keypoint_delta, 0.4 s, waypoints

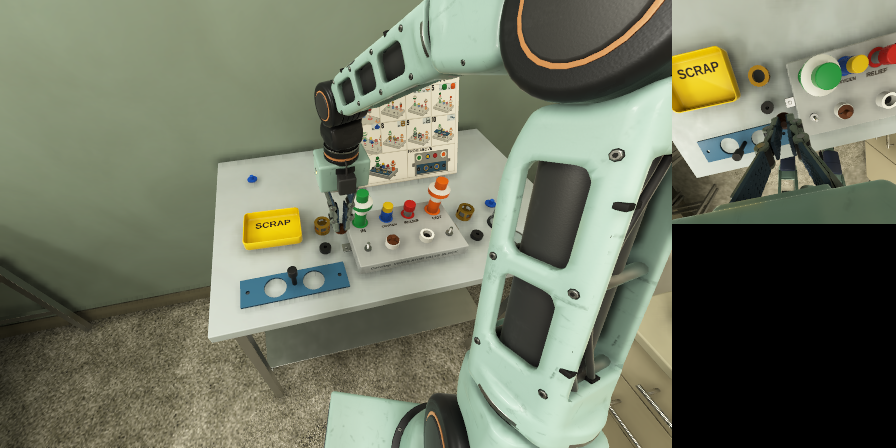R 11 494 442, 1 100 0, 97 -1 23, 11. Base. Camera 610, 0 75 66, 100 0 0

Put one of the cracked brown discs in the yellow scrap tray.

R359526562503500501495500499 B500500500
